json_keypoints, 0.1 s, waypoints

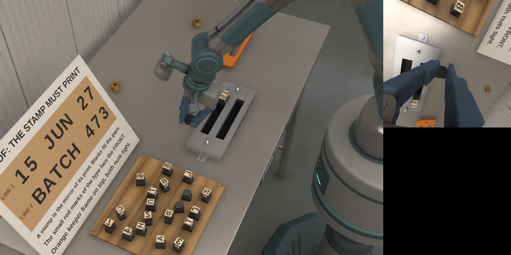R 550 -14 93, 21 -6 -98, 94 -26 22, 17. Base. Camera 446 913 1129, 6 -65 -76, -100 -10 0
{"arm": {"points": [524.8, -7.3, 210.0, 532.7, -9.0, 88.8, 567.7, -18.9, 97.0]}, "base": [0.0, 0.0, 0.000]}

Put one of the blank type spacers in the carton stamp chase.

{"arm": {"points": [472.0, -93.6, 209.7, 481.8, -96.9, 89.0, 512.0, -105.5, 96.0]}, "base": [1.0, 0.6, 0.000]}
